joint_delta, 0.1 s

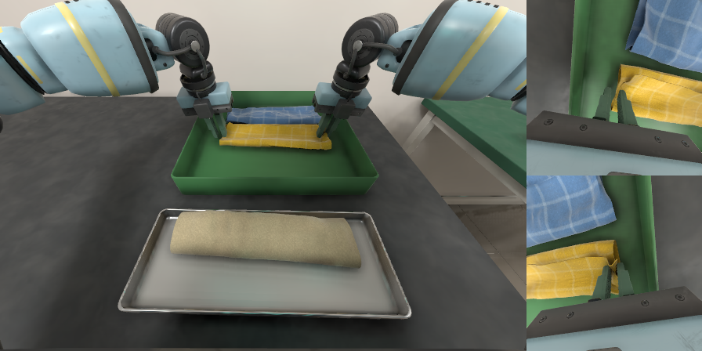R joints 143 28 -100 75 -77 82 46, 653 -165 29, 10 10 -99, 1 -100 -10, 13. L joints 144 22 -102 72 -75 80 48, 655 120 29, 11 -11 -99, -1 -99 11, 13. Torso joints 217. Base. Head 0 49. Camera 250 0 311, 66 0 -75, 0 -100 0

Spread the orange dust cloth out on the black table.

R505502486499495507494503 L501502491500492509496500 T503 B500500500 E500499
